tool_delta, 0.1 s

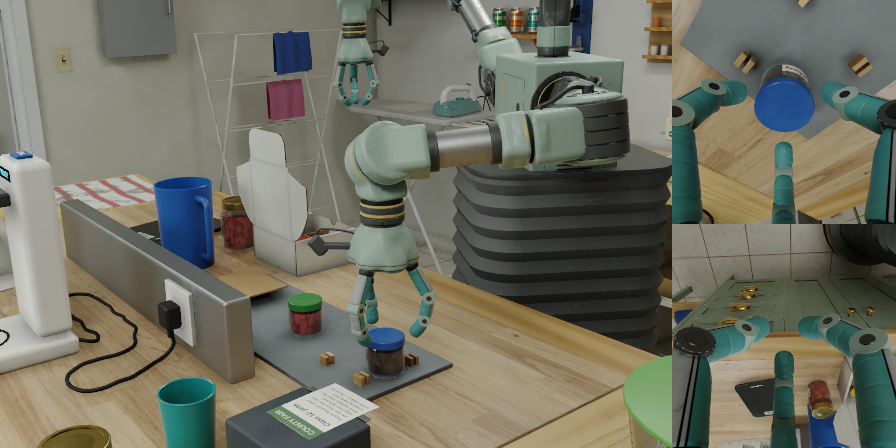R 43 232 1913, 0 100 0, 6 0 -100, 28, tips 0 -22 146, 19 11 146, -19 11 146. L 54 430 979, 1 100 0, -35 0 94, 68, tips 0 41 147, 36 -21 147, -36 -21 147. Base. Camera 508, -1 28 96, 100 3 0

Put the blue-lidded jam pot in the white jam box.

R500500500500500500501t500500500i500500500m500500500 L500500512500501500501t500500500i500500500m500500500 B500500500
